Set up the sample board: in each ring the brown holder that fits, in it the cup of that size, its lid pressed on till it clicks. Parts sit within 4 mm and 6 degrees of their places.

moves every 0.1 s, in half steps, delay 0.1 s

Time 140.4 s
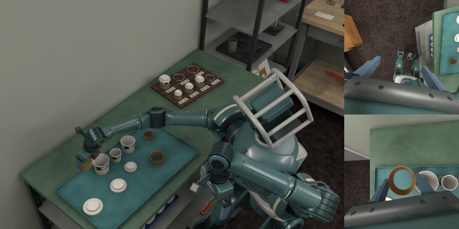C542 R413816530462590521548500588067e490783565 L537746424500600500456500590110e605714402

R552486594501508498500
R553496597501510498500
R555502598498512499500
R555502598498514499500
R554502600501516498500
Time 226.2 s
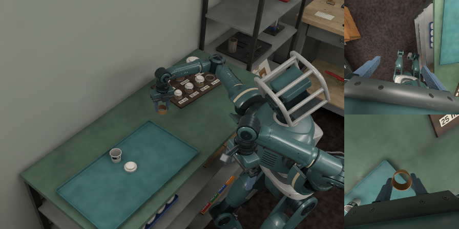C542 R498823621499600500592501540048e567774652 L559746451500600500455500589110e628714429

R561498592501506498500
R561500592498506499500
R562500593500506500500
R562500593501506498500
R562500590501504498500e569500500
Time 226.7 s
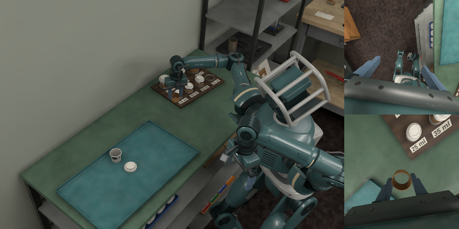C542 R513822643499600500594500535048e585774655 L559746451500600500455500589110e628714429

R559500591500504500500e564504497
R561500592500506500500e563504494
R562500590501506498500e552498493
R562502593501506498500e543500492
R562500593502506501500e539498492
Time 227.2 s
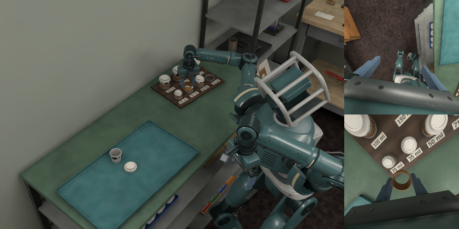C542 R530822668500600500595500531048e603774654 L559746451500600500455500589110e628714429

R561500592502506501500e534500492
R561500592e521498496
R560502589501504498500e516500495
R562504590500506500500e508498498
R561510592500506500500e500504500
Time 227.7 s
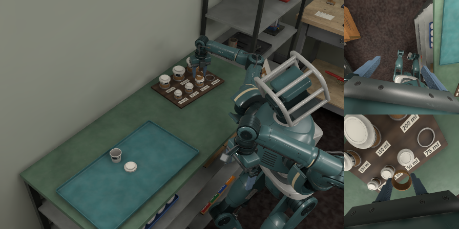C542 R547822692500600501596500526048e610774652 L559746451500600500455500590110e628714429

R559518591
R556532587503502499500
R551546577503502499500
R536556557
R520558534
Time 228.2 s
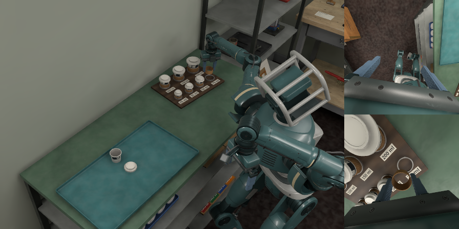C542 R564832716500600501597500523048e606777653 L559746451500600500455500589110e628714429

R507546516
R502528505
R501512503
R500504500
hold
